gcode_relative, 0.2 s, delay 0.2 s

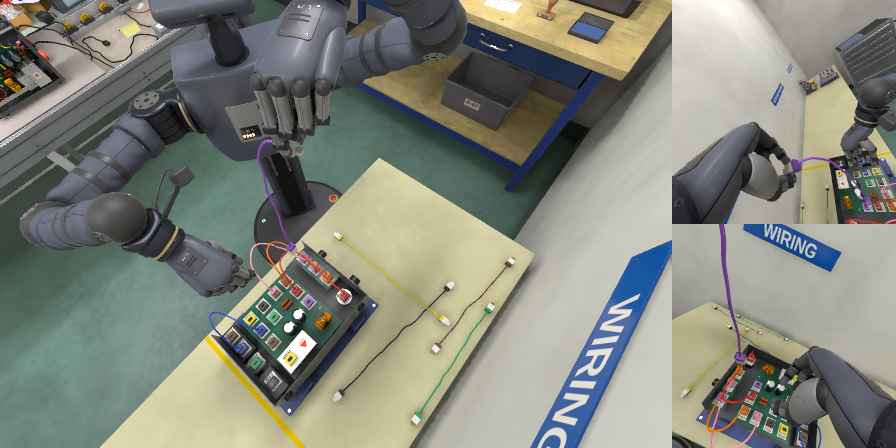R 521 -94 310, -14 23 -96, 86 51 0, 11, tips 15 28 125, 15 65 125, 6 43 74, -10 40 66, -21 39 59. L 511 64 588, 25 -19 -95, -75 58 -31, 5, tips 15 -32 124, 16 -58 126, 6 -45 62, -10 -43 56, -22 -42 51. Base. Camera 762 62 862, -44 6 -90, 30 95 -8

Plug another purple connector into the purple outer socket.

T1 G91 G1 X0.0 Y0.0 Z0.0 A0.0 B0.0 C0.0 S11.0
T2 G91 G1 X0.0 Y0.0 Z0.0 A0.0 B0.0 C0.0 S0.0
